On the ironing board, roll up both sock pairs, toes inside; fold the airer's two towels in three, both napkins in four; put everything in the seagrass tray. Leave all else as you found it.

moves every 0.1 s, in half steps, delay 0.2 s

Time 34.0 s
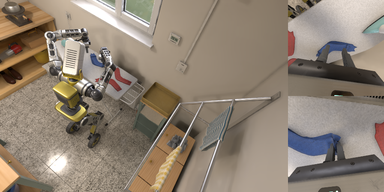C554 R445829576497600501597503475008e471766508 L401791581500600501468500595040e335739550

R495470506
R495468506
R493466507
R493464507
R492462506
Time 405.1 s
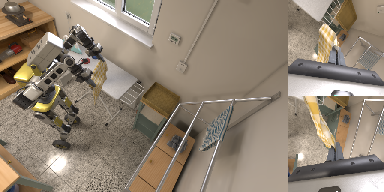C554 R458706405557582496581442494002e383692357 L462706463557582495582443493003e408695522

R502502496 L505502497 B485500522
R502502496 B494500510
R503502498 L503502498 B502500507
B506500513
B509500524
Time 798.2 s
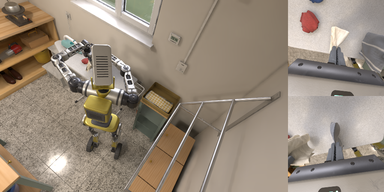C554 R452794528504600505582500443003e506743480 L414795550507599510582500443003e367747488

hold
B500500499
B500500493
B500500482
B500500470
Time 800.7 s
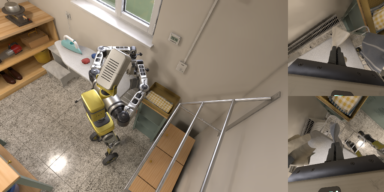C554 R539795507506600501522500402003e545743435 L526794549512599503522500402003e448747535

hold
hold
hold
hold
hold
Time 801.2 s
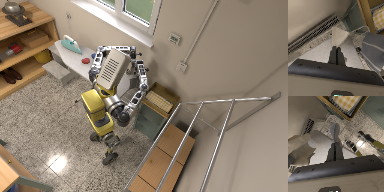C554 R538795507506600501522500402003e545743435 L525794549512599502522500402003e448747535

hold
hold
hold
hold
hold
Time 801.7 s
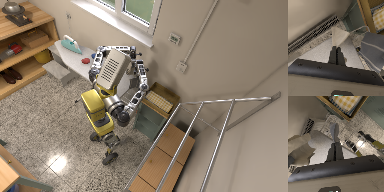C554 R538795507506600501522500402003e545743435 L525794549512599502522500402003e448747535

hold
hold
hold
hold
hold
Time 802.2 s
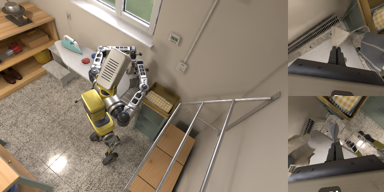C554 R538795507506600501522500402003e545743435 L525794549512599502522500402003e448747535

hold
hold
hold
hold
hold
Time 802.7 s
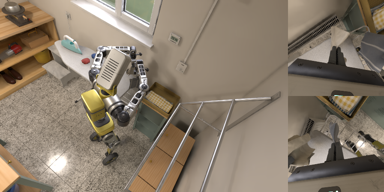C554 R538795507506600501522500402003e545743435 L525794549512599502522500402003e448747535

hold
hold
hold
hold
hold
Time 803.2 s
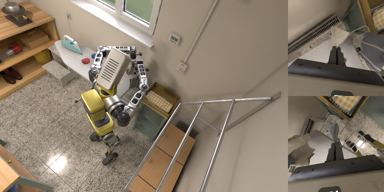C554 R538795507506600501522500402003e545743435 L525794549512599502522500402003e448747535

hold
hold
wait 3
R513498494 L508498494499486496500
R526496484 L518496490496472491500
R537496479503504500500 L524494486495468489500
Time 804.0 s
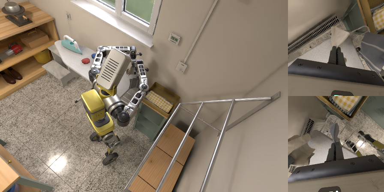C554 R538795507506600501522500402003e545743435 L525794549512599502522500402003e448747535

R538496478504506499500 L528494481498468490500
R543496477507510500500 L530496479498468490500
R546496478510514498500 L532496480496466488500
R550496477513518498500 L536496478495466489500
R553498478513518498500 L538498474495468489500
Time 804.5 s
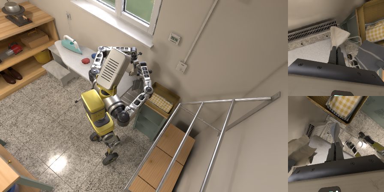C554 R547794502507600504518503402003e555743429 L531793545520598504548494412003e449747534

R556498475512516499500 L539498472498468490500
R557498477512516499500 L541500471498466490500
R560498478513516498500 L544500472496466488500
R562500476513516498500 L544502469496466488500
R563502475512518499500 L544502469496466488500
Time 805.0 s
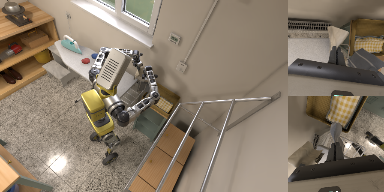C554 R561793496510598515503514401003e567743417 L542793538528596509571486431003e455748534

R566504476510518498500 L546504468496468491500
R567504477512516496500 L547506470496468491500
R568504479513516498500 L549508468498466490500
R568504479513516498500 L548508467496466488500e542500487
R569506481513518498500 L548508467496466488500
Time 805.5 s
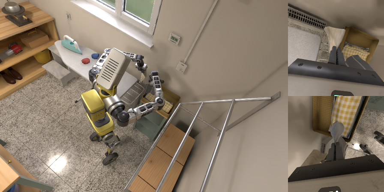C554 R579793490515596524488526404003e576745405 L554794530533593515587476456003e464749532

R568508482513518498500 L546508468496466488500
R567510485513516498500 L548512467496466491500
R567510485512516496500 L548512467496466491500
R566510486513516498500 L546512468496466488500
R564512487513518498500 L544514469496468488500
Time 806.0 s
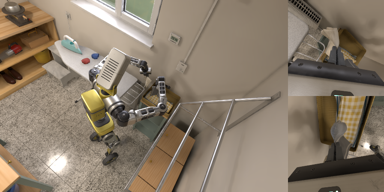C554 R597795485521592533474537411003e580748395 L566796521537590523593466485003e477751528

R564514490513518498500 L543514470496468488500
R560514492513516498500 L543514470498466490500
R558514492513516498500 L542514473498466490500
R554516494512518496500 L540514474496468488500
R551518496512516496500 L538514474495468489500
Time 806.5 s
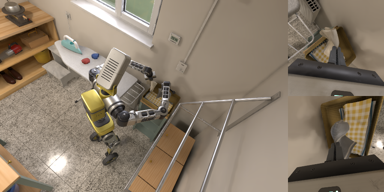C554 R614799482528588540462548421003e582752390 L578800513537587532589457515003e490754520

R545518498510512498500 L534514476495466489500
R544518496507508500500 L534512479498466490500
R536520499504504499500 L531512481498468490500
R530518501502502499500 L529514482498468490500
R518510502 L526512484496466488500
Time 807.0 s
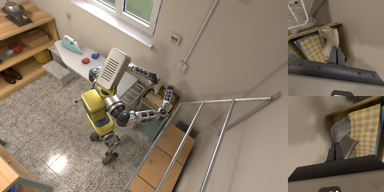C554 R627803481534583544454555431003e581755390 L588803507534585540576450542003e502757509

L524510486496466488500
L521508488496468488500
L516508489498470490500
L508504494498480494500
hold
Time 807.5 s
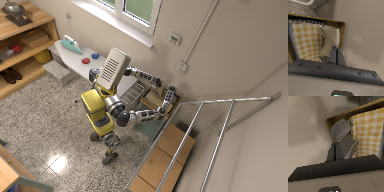C554 R631806481535583544453556432003e580757392 L595807503529583547554445563003e510759497

hold
L500500500
hold
hold
hold
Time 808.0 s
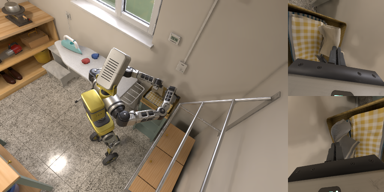C554 R631806481535583544453556432003e580757392 L596807502527583549546444568003e512759493

hold
hold
hold
hold
hold
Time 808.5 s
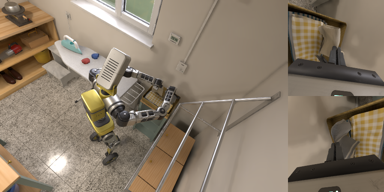C554 R631806481535583544453556432003e580757392 L596807502527583549547444568003e512759493

hold
R498500497498500501500 L503506505
R495500493495500503500 L507514510502500499500
R493500490493500505500 L507520510503500498500
R489500488492500506500 L506524508505500497500
R489498484490500507500 L505528507
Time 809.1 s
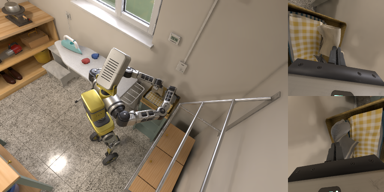C554 R631806480533584542452554430003e580756392 L597809503528582550546443568003e512759493

R489498484490500507500 L505530504
R487500482489500508500 L501534502
R485500479487500509500 L500536500
R484500477487500509500 L495534493497500502500
R484500477487500509500 L490532485493500505500
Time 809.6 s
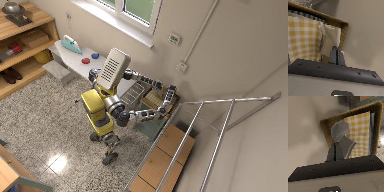C554 R627806476528590534449544426003e581755392 L598817505529581552546441567003e512763490

R484500477487500509500 L485530479490500507500
R484500477485500510500 L484528477490500507500
R483500475485500510500 L483528475490500507500
R483502475487500509500 L483528475490500507500
R483502475487500509500 L483526475489500505500
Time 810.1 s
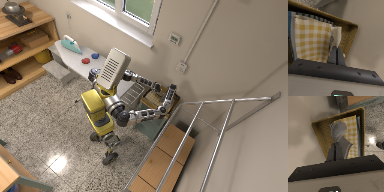C554 R623806470520595523446530421003e581753392 L595825500525585546549448570003e512767489

R484504477487502509500 L482526474489500505500
R485504479487502509500 L483526475490500507500
R485504479487500509500 L483526475490500507500
R486504480489500508500 L483526475490500507500
R487504482490500507500 L483524475490500507500
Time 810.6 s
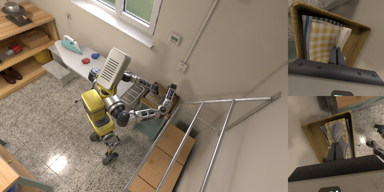C554 R619806464512599511444516419003e581752392 L591832494520590538551458575003e510770489

R489504484490500507500 L484522477490500507500
R490504485492500506500 L484522477492500506500
R492504489493500505500 L484520477492500506500
R494502492495500503500 L485518479493500505500
R497502495 L487518482495500503500
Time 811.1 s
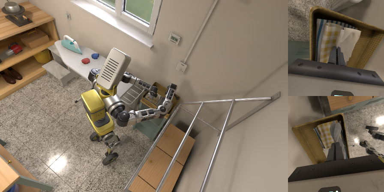C554 R616808459506600503444506418003e581752393 L586839487515594530553467578003e510773489

R499500498 L490520485495500503500
L492520489
L494516492497500502500
L497510495
hold
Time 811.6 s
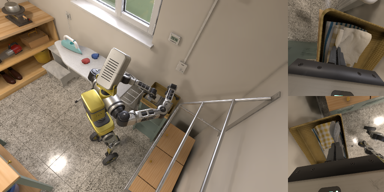C554 R615808458505600501443504418003e581752393 L583844483512596526554472579003e509776488

hold
hold
R500502500 L500500500502500499500
R498508497498500501500 L500502500507500495500
R495518493495500503500 L499502498513500491510e492516503
R494524492 L498500497516500489500e484538494
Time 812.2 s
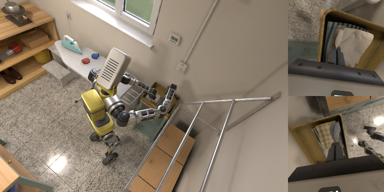C554 R615808458505600501443504418003e581752393 L583844483512596526554471579003e509777487

R495526493497500502500 L499498498518500487513e478550486
R499530498 L499498498516498489500e480546482
R502532503502500499500 L499498498513498491500e484534484
R505534507505500497500 L499494498
R507532510508500494500 L499490498
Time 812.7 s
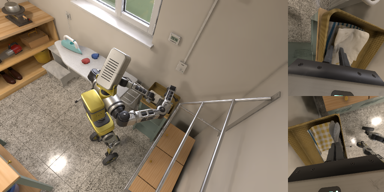C554 R614815457503600498443500417003e580755394 L583844482521589540550455574020e504785485

R510532515510500493500 L499484498
R513530518511500492500 L497480500497500502503
R515530521511500492500 L498470501495500503500
R517528525513500491500 L498462504493500505500
R517528527515500490500 L496456505490500507500
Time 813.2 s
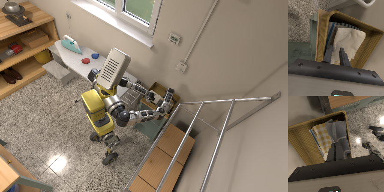C554 R617823461509599506444510418003e580759393 L582840482521589540550455574023e503787486

R518526526515500490500 L496452508489500508507
R518526526515500490500 L492448510487502509500
R518524526516500489500 L488450514485500510506
R518524526516500489500 L483450514485500510500
R517524525516500489500 L482452513485500513508
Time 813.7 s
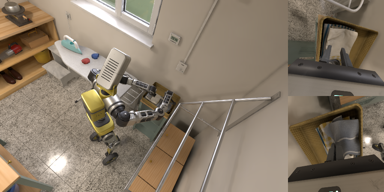C554 R622831468518597519446526420003e578764395 L581828484515594531553466577036e504782490

R517522525518500487500 L479458512485500513500
R517524525516500489500 L478464510485500510506
R518522522516500489500 L479470508487500509500
R514520524516500489500 L480474507489500508500
R517518520515500490500 L485482503490500507500
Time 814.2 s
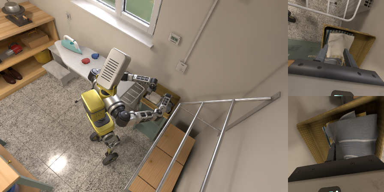C554 R626837474527590534449543425003e577769395 L575816487506598517556482581050e504777495

R514518520513500491500 L490488502
R514518520511500492500
R513516518511500492500 L497498500500500500503
R510514515510500493500
R508512511507500495500
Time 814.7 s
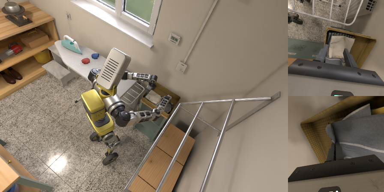C554 R630842480534583544454556431003e574773398 L572813487502599512556489582050e503776497

R506508508503500498500
R502504503
hold
hold
hold
hold
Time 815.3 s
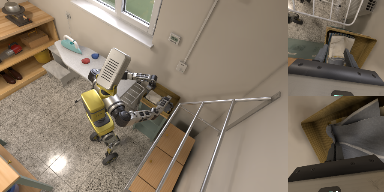C554 R632844482537580548455560434003e571776401 L572813487502599512556489582053e503776498

R498490497498500501500
R495478493495500503500
R493470490493500505500
R492466489492500506500
R492460486490500507500
R491456487489500508500
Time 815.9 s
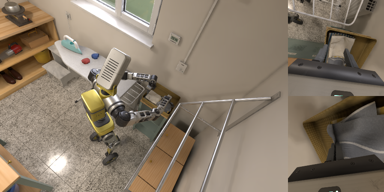C554 R630840481535582545454557432003e574773398 L572813487502599512556489582053e503776497

R487452485487500509500
R484450484487500509500
R482448481487500509500
R481446479485500510500
R480444478484500511500
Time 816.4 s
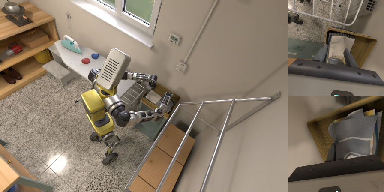C554 R628828477529588536450546427003e578766394 L572813487502599512556489582053e503776498

R478444479483500514500
R474444477482500513500
R473444475480500514500
R471448472480500514500
R468454471480500514500
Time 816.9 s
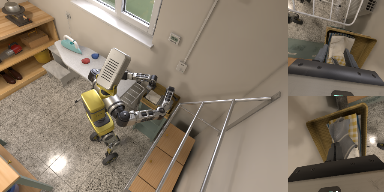C554 R622814471520595523446530421003e580757393 L572813487502599512556489582053e503776497

R464462466480500514500
R461468461480500514500
R460476457482502513500
R461486454485502510500
R461502454487500509500
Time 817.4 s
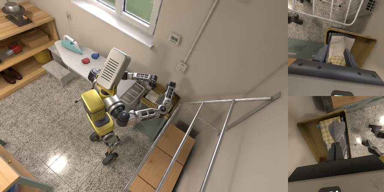C554 R613802462508600505444509418003e581750393 L572813487502599512556489582053e503776498

R463516455490500507500
R471528462493500507500e507508468
R481532472496500505500
R486536483497500502500
R492538489497500502500
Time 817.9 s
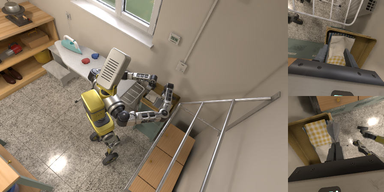C554 R603803451501600495443496418003e583750384 L572813487502599512556489582053e503776498

R497536495
R499532498498500501500
R499520498
hold
R500500500
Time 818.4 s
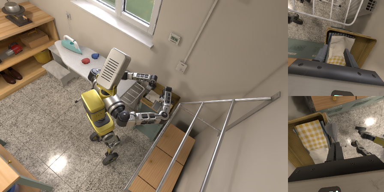C554 R601813448499600492444493418003e583754382 L572813487502599512556489582053e503776498

hold
hold
hold
hold
hold
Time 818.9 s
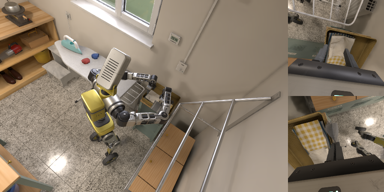C554 R601813448499600492444493418003e583754382 L572813487502599512556489582053e503776498

hold
hold
hold
hold
hold
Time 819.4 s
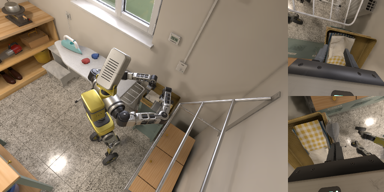C554 R601813448499600492444493418003e583754382 L572813487502599512556489582053e503776498

hold
hold
hold
hold
hold
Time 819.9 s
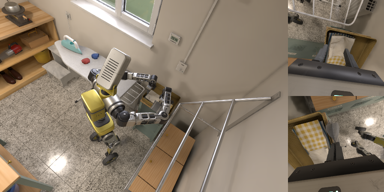C554 R601813448499600492444493418003e583754382 L572813487502599512556489582053e503776497

hold
hold
hold
hold
hold
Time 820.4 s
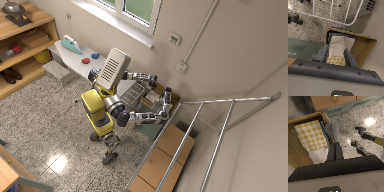C554 R601813448499600492444493418003e583754382 L572813487502599512556489582053e503776497

R506504505502500499500
R512510511503500498500
R516514516505500497500
R520514518507500495500
R521514520507500495500
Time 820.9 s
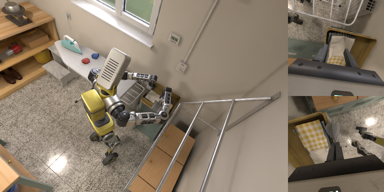C554 R603814449500600493444494418003e583755383 L572813487502599512556489582053e503776498

R522514521508500494500
R524516524510500493500
R527516525510500493500
R527516525511500492500
R527518528513500491500
